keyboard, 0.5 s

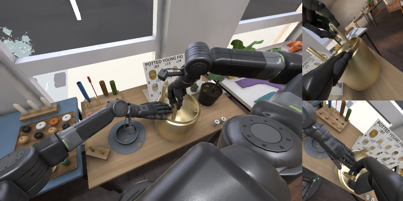R 111 411 328, 15 91 -38, -34 41 85, 13, tips 14 36 123, 23 62 125, 5 65 125, -10 43 56, -22 42 51. L 22 559 349, 27 96 12, -89 30 -34, 29, tips 55 -104 74, 27 -143 97, 4 -153 102, -18 -145 97, -40 -123 85. Base. Head -38 48. Camera 686, 1 76 65, 100 -1 0

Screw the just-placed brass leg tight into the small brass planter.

R> a1 e26 x12 L> x15 thumb 1 1 0 middle 1 1 0 little 0 2 2
